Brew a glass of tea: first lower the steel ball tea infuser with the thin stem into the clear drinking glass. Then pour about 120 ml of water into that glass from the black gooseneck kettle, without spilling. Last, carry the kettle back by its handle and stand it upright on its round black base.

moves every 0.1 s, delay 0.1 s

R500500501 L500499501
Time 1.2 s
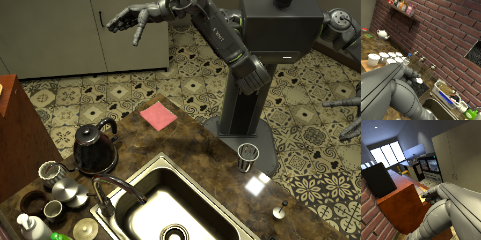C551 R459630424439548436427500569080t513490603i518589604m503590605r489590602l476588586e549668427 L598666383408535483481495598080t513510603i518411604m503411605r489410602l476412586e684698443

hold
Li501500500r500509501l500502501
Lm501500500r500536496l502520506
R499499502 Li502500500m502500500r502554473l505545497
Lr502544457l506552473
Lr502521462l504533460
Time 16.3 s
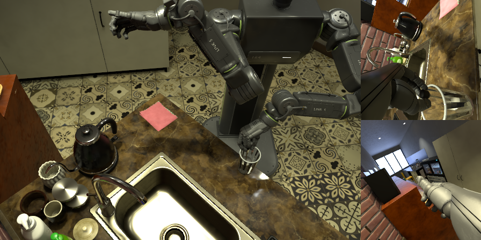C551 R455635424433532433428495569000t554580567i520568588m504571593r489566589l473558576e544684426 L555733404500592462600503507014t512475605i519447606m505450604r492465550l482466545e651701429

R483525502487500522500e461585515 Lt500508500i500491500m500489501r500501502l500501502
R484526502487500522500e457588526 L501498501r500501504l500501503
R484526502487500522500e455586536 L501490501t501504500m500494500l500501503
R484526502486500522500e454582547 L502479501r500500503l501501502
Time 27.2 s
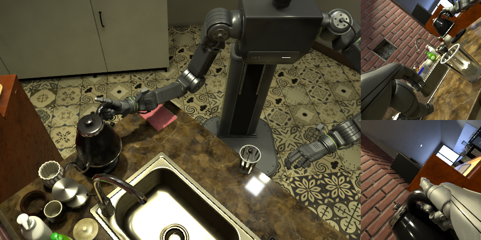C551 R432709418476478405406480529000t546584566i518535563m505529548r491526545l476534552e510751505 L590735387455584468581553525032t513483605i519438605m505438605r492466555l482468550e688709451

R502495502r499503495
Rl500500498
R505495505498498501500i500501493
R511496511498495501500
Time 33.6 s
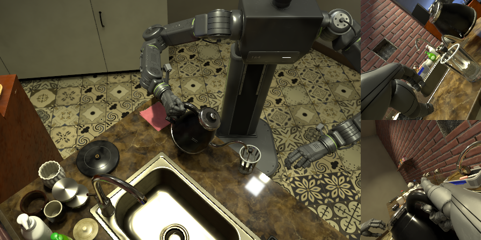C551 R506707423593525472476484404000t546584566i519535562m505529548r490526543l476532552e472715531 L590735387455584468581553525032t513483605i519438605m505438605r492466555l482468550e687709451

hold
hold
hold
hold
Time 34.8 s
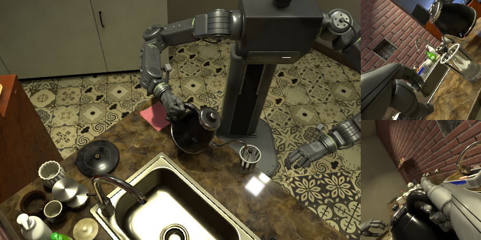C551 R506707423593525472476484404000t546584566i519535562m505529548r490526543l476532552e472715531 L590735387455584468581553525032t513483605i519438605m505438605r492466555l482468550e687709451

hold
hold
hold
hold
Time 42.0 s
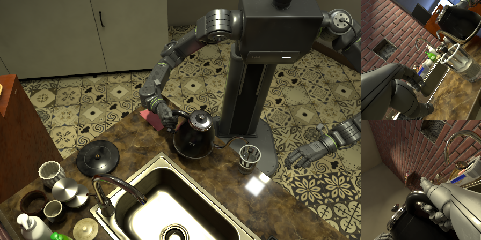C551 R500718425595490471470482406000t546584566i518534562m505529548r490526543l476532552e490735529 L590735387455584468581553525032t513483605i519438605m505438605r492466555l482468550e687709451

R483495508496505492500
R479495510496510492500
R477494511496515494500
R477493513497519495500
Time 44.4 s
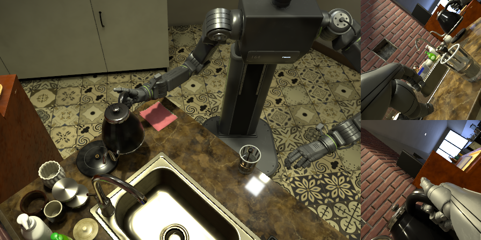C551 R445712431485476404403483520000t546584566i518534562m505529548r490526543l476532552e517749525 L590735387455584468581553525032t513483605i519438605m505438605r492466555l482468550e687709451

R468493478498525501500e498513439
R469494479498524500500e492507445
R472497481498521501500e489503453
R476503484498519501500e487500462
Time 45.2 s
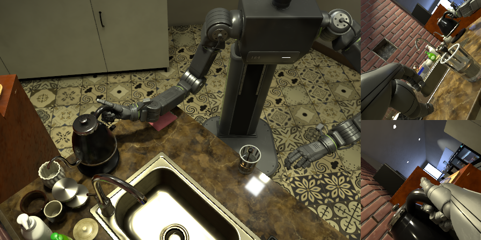C551 R428719421449477417418483555000t546584566i518534562m505529548r490526543l476532552e511751503 L590735387455584468581553525032t513483605i519438605m505438605r492466555l482468550e688709451

R501509500e499500499
Re499500499
hold
hold
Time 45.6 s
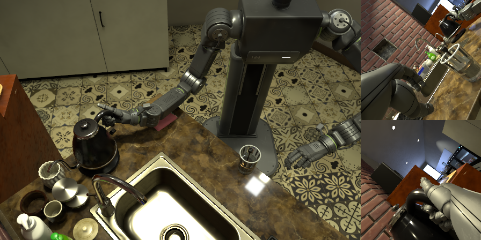C551 R428722421449477417418483555000t546584566i518534562m505529548r490526543l476532552e511752503 L590735387455584468581553525032t513483605i519438605m505438605r492466555l482468550e688709451

hold
R501500501498500502500
R501505501499500503500
R501509501
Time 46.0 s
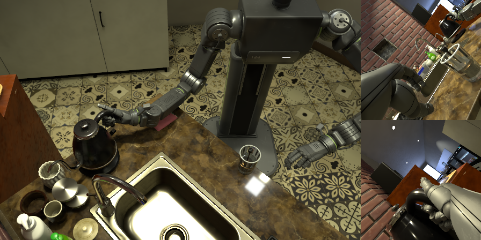C551 R428723421449477417418483555000t546584566i518534562m505529548r490526543l476532552e511752503 L590735387455584468581553525032t513483605i519438605m505438605r492466555l482468550e688709451

R502509501
R502508501
R502507501
R501506501
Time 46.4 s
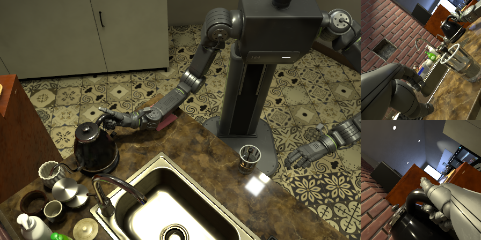C551 R428727421449477417419481555000t546584566i518534562m505529548r490526543l476532552e511752504 L590735387455584468581553525032t513483605i519438605m505438605r492466555l482468550e688709451

R501505501
hold
R502499501
R502498501499500502500t501500500i500501493
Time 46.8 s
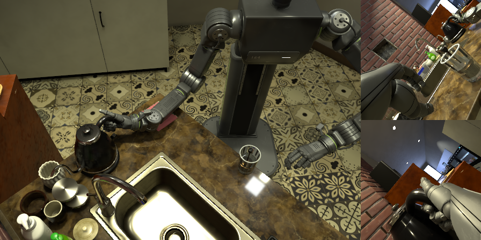C551 R428730421449477417419481555000t546584566i518534561m505529547r490526543l476532552e511751505 L590735387455584468581553525032t513483605i519438605m505438605r492466555l482468550e688709451

Rt503499501
Rt505498501
Rt506497501
R501498501500500502500t504498501i500501497m500502499r500502500l500501500
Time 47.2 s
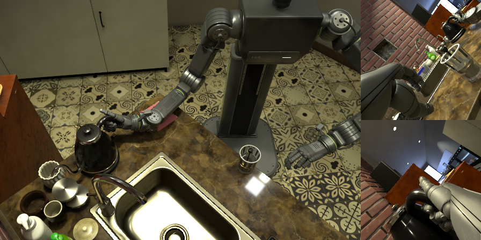C551 R428730421449477417419480555000t551582566i518534561m505529547r490526543l476532552e510751505 L590735387455584468581553525032t513483605i519438605m505438605r492466555l482468550e688709451

Rt503498501i500508512m500505519r500505519l500506512
Ri501525524m499522538r500519537l498519522
Ri501528523m499538541r499535539l497521520
Ri501527514m499539527r498537527l497517512
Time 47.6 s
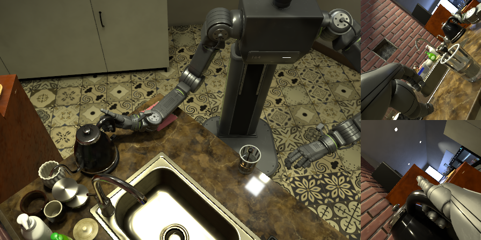C551 R428730421450476417419479555000t554580567i519547580m504538575r490534570l475542569e510751505 L591735387455583468581553525032t513483605i519438605m505438605r492466555l482468550e687709451

Rm500522510r499522511l499508504
Rm500510502r499511503l499506502
hold
R499499505
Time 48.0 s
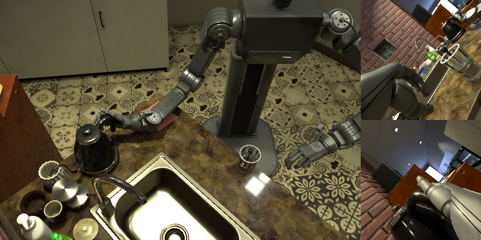C551 R428730421450476417419479555000t554580567i519568588m504570593r489565588l473557576e510751505 L591735387455583468581553525032t513483605i519438605m505438605r492466555l482468550e687709451

R495499513
R492498522
R489497530
R487495534
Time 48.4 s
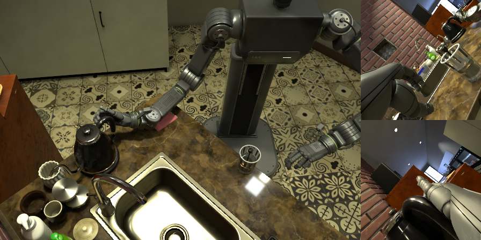C551 R426729425450476417419479555000t554580567i519568588m504570593r489566588l473558577e510751507 L591735387455583468581553525032t513483605i519438605m505438605r492466555l482468550e687709451

R487492536
R487485534
R489475529
R492466522
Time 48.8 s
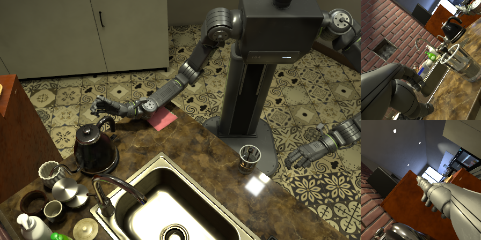C551 R422726437450476417419479555000t554580567i519568588m504570593r489566588l473558577e509750517 L591735387455583468581553525032t513483605i519438605m505438605r492466555l482468550e687709451

R495460516e495496507
R497461511
R498467508
R498477506
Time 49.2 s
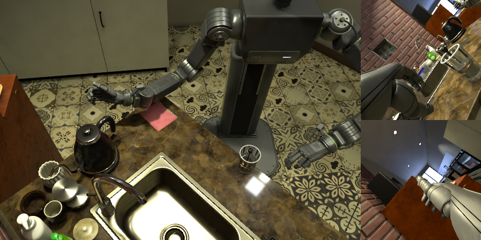C551 R420715441450476417419479555000t554580567i519568588m504570593r489566588l473558577e508749519 L591735387455583468581553525032t513483605i519438605m505438605r492466555l482468550e687709451

hold
R500494502
hold
hold
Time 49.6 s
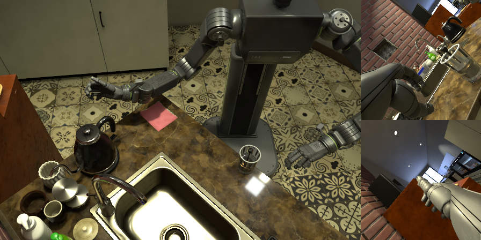C551 R420711442450476417419479555000t554580567i519568588m504570593r489566588l473558577e506747520 L591735387455583468581553525032t513483605i519438605m505438605r492466555l482468550e687709451

hold
hold
hold
hold
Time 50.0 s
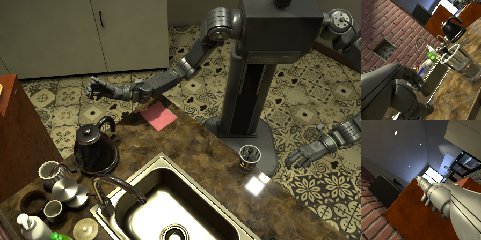C551 R420711442450476417419479555000t554580567i519568588m504570593r489566588l473558577e506747520 L591735387455583468581553525032t513483605i519438605m505438605r492466555l482468550e687709451

hold
hold
hold
hold
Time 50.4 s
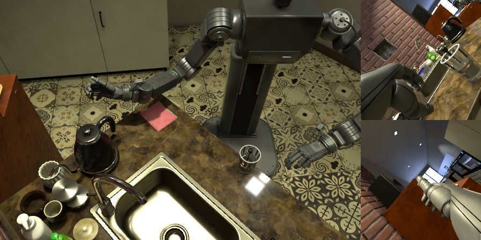C551 R420711442450476417419479555000t554580567i519568588m504570593r489566588l473558577e506747520 L591735387455583468581553525032t513483605i519438605m505438605r492466555l482468550e687709451

hold
hold
hold
hold
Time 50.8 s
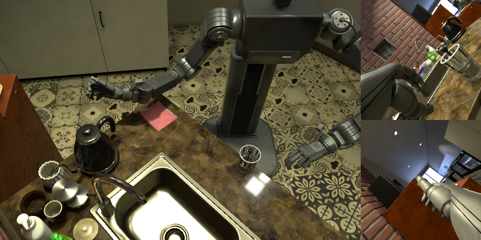C551 R420711442450476417419479555000t554580567i519568588m504570593r489566588l473558577e506747520 L591735387455583468581553525032t513483605i519438605m505438605r492466555l482468550e687709451

hold
hold
hold
hold
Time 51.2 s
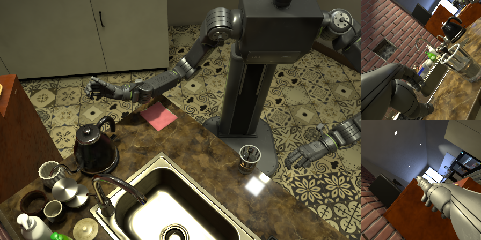C551 R420711442450476417419479555000t554580567i519568588m504570593r489566588l473558577e506747520 L591735387455583468581553525032t513483605i519438605m505438605r492466555l482468550e687709451

done
